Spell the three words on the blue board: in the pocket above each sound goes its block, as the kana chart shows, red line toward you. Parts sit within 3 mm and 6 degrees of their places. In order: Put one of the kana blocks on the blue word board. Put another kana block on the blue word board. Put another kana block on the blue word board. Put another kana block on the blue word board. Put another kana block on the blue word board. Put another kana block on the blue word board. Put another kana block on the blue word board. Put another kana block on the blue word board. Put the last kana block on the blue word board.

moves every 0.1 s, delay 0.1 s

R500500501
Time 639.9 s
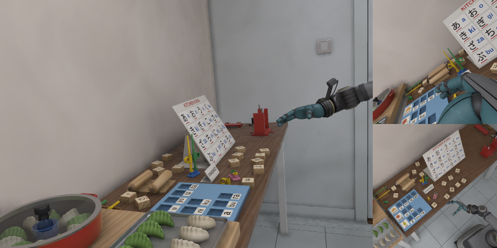C510 R580546480434517426429520568081t513490603i518589604m503590605e697518460

Rm500499500
Ri498500500m500484499
Ri496500500m500463488
Ri496500500m501452468
Ri497500500m502463463
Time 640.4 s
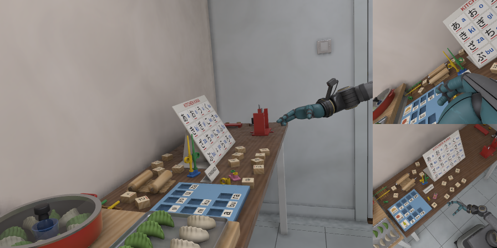C510 R581546480434517426429520568074t513490603i515589604m503564600e697518460

Rm502482471
Rm501495487
Rm500498494
Rm500500496
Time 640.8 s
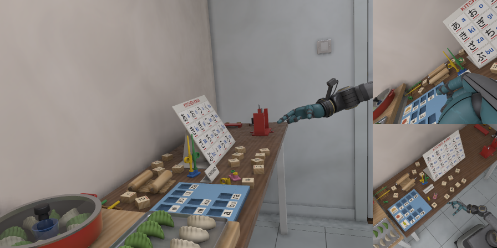C510 R581546480434517426429520568061t513490603i513589604m505537566e697518460

R499499506500501498500t500506501i499495501
R499498514502503495500t500511501i499489501
R499497525503504491500t500512501i500488501
R499497537504505487500t500506500i500494500
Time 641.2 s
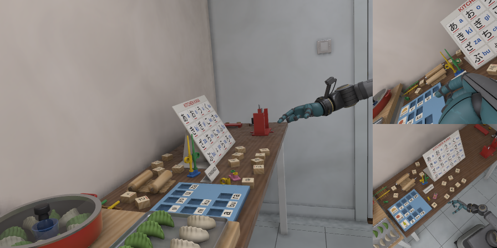C510 R580545483433520428431521570049t513497604i512581605m505537563e697518460

R498496547504506485500t500505500i500496500
R498494554504507484500t500504500i500495500m500500499
R499493555503507483500t500512500i500488500m500500497
R500493555503507482500t500504500i500496500m500500499
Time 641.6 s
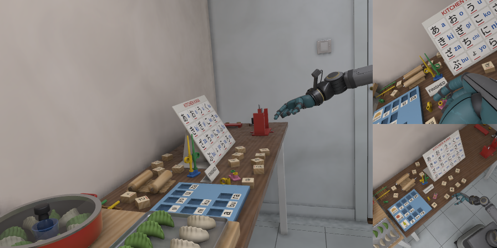C510 R579544500434536435442529576039t513504604i513574605m505537562e691515465

R501493548502506481500t500499500i500503500m500500501
R503492538502506481500i500506500
R505492524501506480500
R507493511500506480500
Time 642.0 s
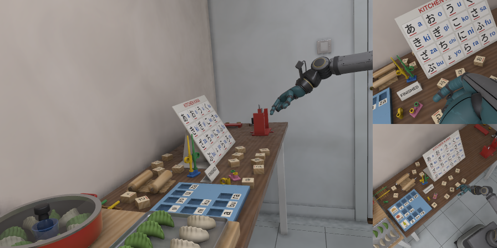C510 R580542517440554441456540581038t513505605i513574605m505537563e683513474

R507494501499505481500
R508495493499504482500
R506496490498503484500
R504497491498503486500
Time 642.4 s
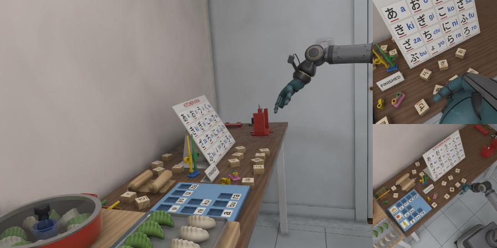C510 R583540517451567444472549583039t513504605i513574605m505537563e681512480

R502499496498502491500
hold
R500500500
hold
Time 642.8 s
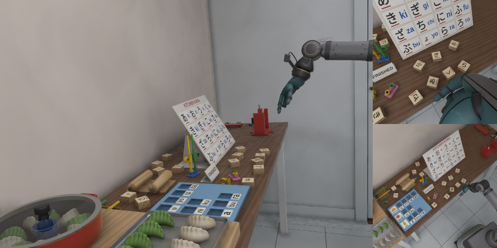C510 R584540515456570444479553582039t513504605i513574605m505537563e679512483

hold
R498505508502498501500
R496511518505495503500
R492520531508491505500
R488527540510489507500
R485532546511488508500
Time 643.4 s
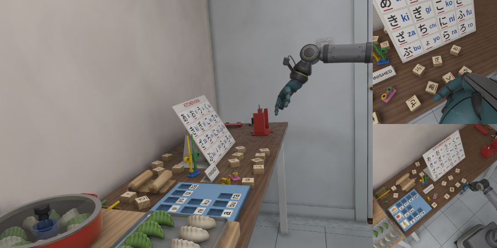C510 R582543521457572445473548584039t513504605i513574605m505537563e679512486

R484534548511488509500
R483535549510489509500e495509544
R482536549509489509500
R481535549508489510500
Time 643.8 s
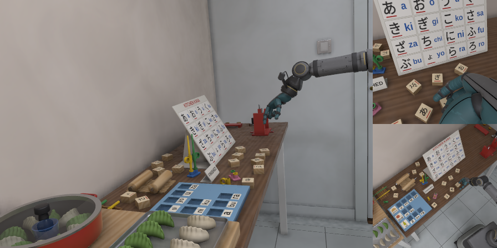C510 R576556538458575448455533583039t513504605i513574605m505537563e676514499

R480536548508489510500
R480536548508489511500
R480537547508489511500
R480536543507488512500
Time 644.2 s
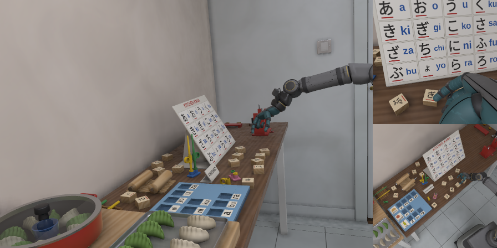C510 R569569555457575449440518578039t513504605i513574605m505537563e672523518

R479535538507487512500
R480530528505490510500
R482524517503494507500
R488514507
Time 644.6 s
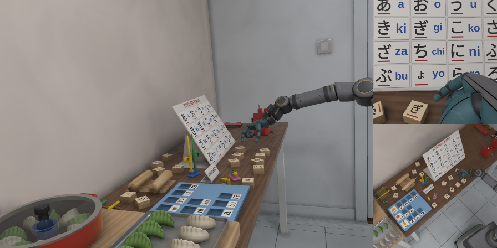C510 R561582570455572448427503568039t513504605i513574605m505537563e668540535

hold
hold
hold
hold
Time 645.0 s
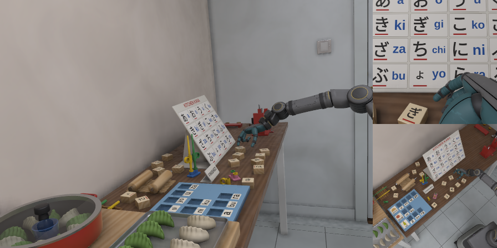C510 R558586571453571448426500567039t513504605i513574605m505537563e665544537

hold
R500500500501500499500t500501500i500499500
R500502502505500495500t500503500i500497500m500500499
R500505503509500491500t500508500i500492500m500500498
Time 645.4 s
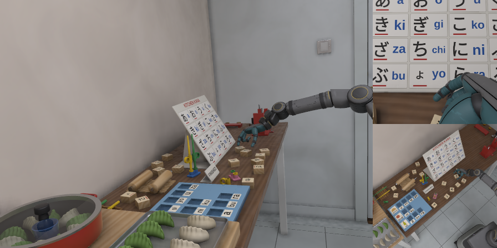C510 R558586571453572448426500567039t513504605i513574605m505537563e665544537

R499507504513499488500t500502500i500498500m500499500
R499508504514499487500t500499500i500501500
R500507504513500488500m500500501
R500506503511500490500t500502500i500497500
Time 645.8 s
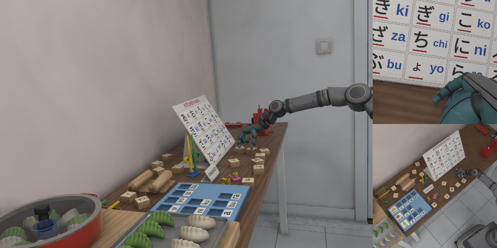C510 R558588573464584459425500566032t513508605i513570605m505536562e660542533

R500507504508500493500t500504500i500495500
R500510504505500496500
R501511503502500498500t500504500i500495500
R501510503t500504500i500495500
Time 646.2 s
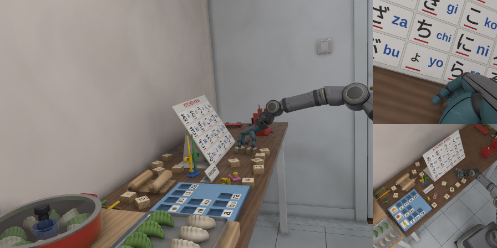C510 R558592575473591469425500566030t513510605i513567605m505537562e657541530

R500506502t500504500i500495500
R500503501t500504500i500495500
Rt500504500i500495500
Rt500504500i500495500
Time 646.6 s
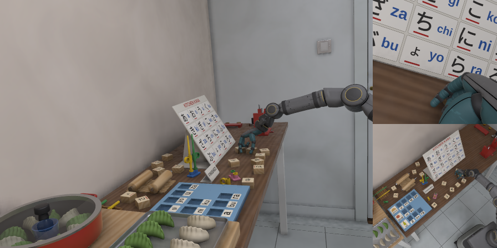C510 R558594575473591470425500566023t513514605i513562605m505537562e656542531

Rt500504500i500495500
Rt500505500i500495500
Rt499505500i500495500
Rt499505500i500495500
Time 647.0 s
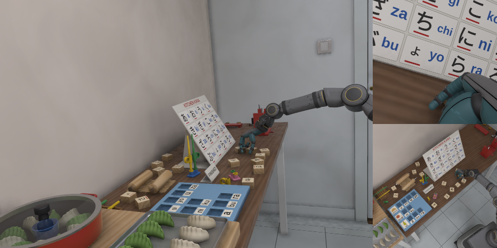C510 R558595575473591470425500566015t513518605i513556605m505537562e656542531

Rt499505500i500494500
Rt500503500i500496500
Rt500495500i500509500
Rt500488500i499516500
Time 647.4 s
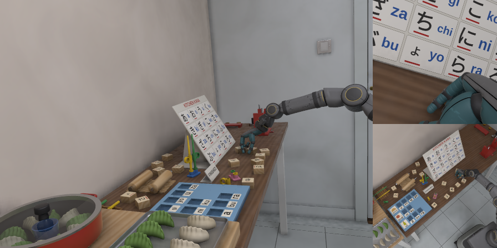C510 R558594575473591470425500566007t512524605i513550606m505537562e656542531

Rt500483500i499521500
Rt500484500i500517500
hold
hold
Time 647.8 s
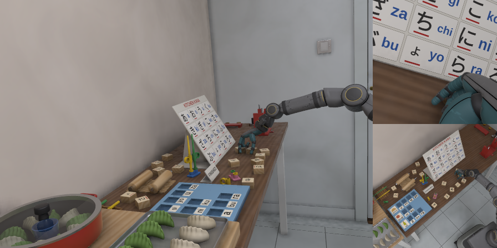C510 R558594575473591470425500566031t512509605i512570606m505537563e656542531

hold
hold
R500494499
R499487496
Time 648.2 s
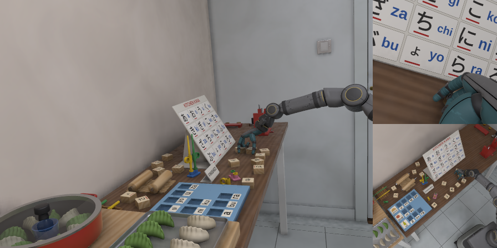C510 R558594575473591469425500566039t512504605i513574606m505537563e656542531

R498479492
R498475488
R498480489
R499488493
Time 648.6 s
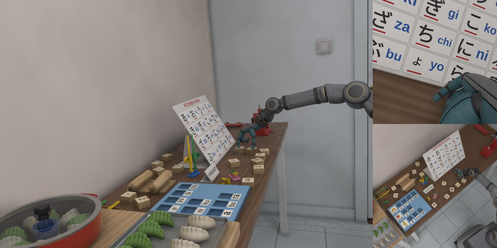C510 R558587572473591470425500566039t512504605i513574606m505537563e657539529

hold
hold
hold
R501500501500505501500
R501499501499510501500
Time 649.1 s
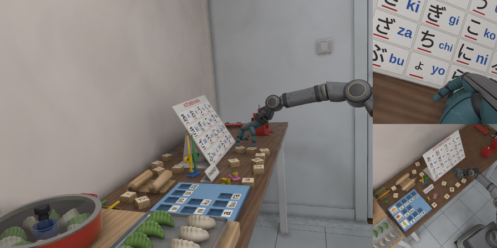C510 R557585571473591470425500566039t512504605i513574606m505537563e657537528

R501496501498516502500
R500493501498519503500
R500491501498521503500
R500490501498522503500
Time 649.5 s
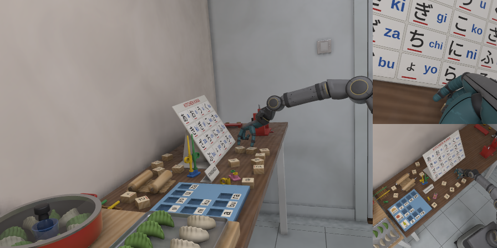C510 R557584571466590473438500578039t512504605i513574606m505537563e657533523

R500490501498522503500
R501490501499522504500
R502491501499522504500
R504491501499522504500
